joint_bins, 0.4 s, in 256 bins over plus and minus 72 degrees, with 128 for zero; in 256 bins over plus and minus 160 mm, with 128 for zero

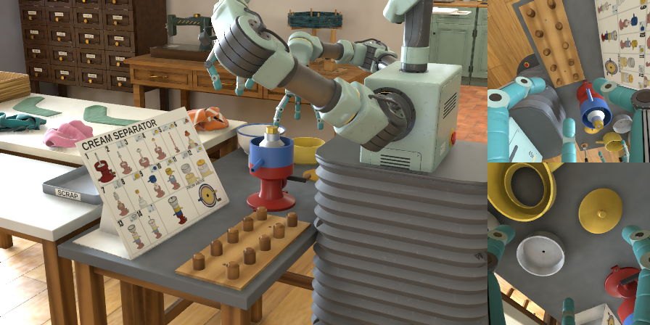R joints 95 56 -83 113 -125 123 81, 442 -284 159, 0 1 -100, -41 91 1, 142, tips 0 -79 146, 68 39 147, -68 39 146. L joints 135 49 -94 105 -108 142 18, 371 256 382, 0 0 -100, 98 19 0, 67, tips 0 42 146, 36 -21 146, -36 -21 147. Torso joints 225. Base. Camera -325 1525 675, 45 -84 -32, -88 -47 0

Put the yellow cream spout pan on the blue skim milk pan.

125 141 122 114 127 119 97 255 128 128 128 128 128 128 128 128 128 128 128 128 128 128 128 128 121 128 128 128 128 128 128 128 128 128 128 128 128 128
